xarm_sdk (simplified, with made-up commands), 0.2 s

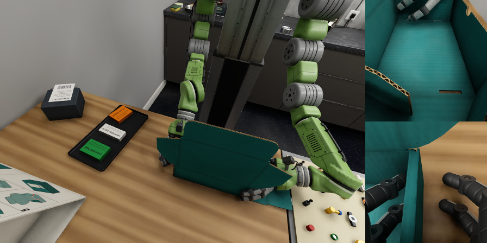R 600 -124 909, 77 6 -64, 6 -100 -2, 39, tips 19 -27 146, 18 27 147, -18 24 146, -18 -20 145. L 544 99 915, 2 -94 -35, -100 -2 1, 126, tips 19 83 139, 18 -89 136, -18 -87 138, -18 82 141. Base. Camera 879 -53 1427, -67 -15 -73, -30 95 9
right.set_servo_cartesian([599.9, -124.1, 908.9, -178.6, -50.3, 2.3])
right.set_gripper_position(260)
right.move_thumb(18.7, -27.1, 145.9)
right.move_index(18.4, 27.4, 146.5)
right.move_middle(-18.4, 23.7, 145.7)
right.move_ring(-18.4, -19.5, 145.1)
left.set_servo_cartesian([543.9, 99.3, 914.6, 178.6, -69.3, -87.6])
left.set_gripper_position(850)
left.move_thumb(18.7, 82.6, 139.5)
left.move_index(18.4, -88.8, 136.4)
left.move_middle(-18.4, -87.0, 137.8)
left.move_ring(-18.4, 81.6, 140.7)
base.move(0.0, 0.0, 0.0)

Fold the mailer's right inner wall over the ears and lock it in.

right.set_servo_cartesian([597.5, -126.0, 881.3, -178.7, -53.1, 0.1])
right.set_gripper_position(269)
right.move_thumb(18.7, -27.9, 146.2)
right.move_index(18.4, 27.6, 146.3)
right.move_middle(-18.4, 27.9, 146.2)
right.move_ring(-18.4, -16.8, 144.9)
left.set_servo_cartesian([544.1, 97.8, 913.5, 179.4, -69.1, -88.5])
left.move_index(18.4, -82.0, 140.4)
left.move_middle(-18.4, -83.5, 139.6)
left.move_ring(-18.4, 81.5, 140.7)
base.move(0.0, 0.1, 0.0)
